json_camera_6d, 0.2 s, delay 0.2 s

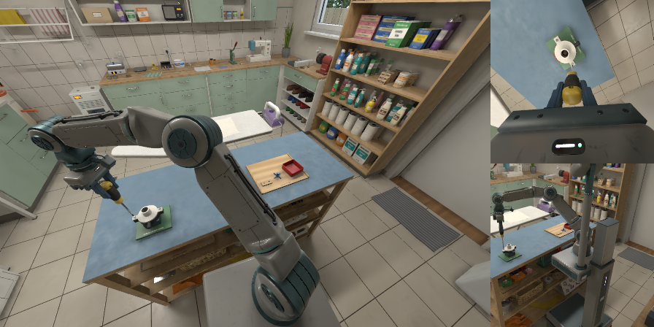R -454 90 548, -2 72 69, -8 69 -72, 31. Base. Head -18 44. Camera 708, 0 -72 -70
{"arm": {"position": [-0.454, 0.090, 0.548], "rotation": [0.996, 0.069, -0.048, -0.082, 0.689, -0.720], "gripper": 0.031}, "base": [0.000, 0.000, 0.000], "head": [-0.308, 0.770]}

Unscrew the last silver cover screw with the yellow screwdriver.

{"arm": {"position": [-0.453, 0.090, 0.549], "rotation": [0.489, 0.613, -0.621, -0.872, 0.338, -0.353], "gripper": 0.021}, "base": [0.000, 0.000, 0.000], "head": [-0.307, 0.770]}
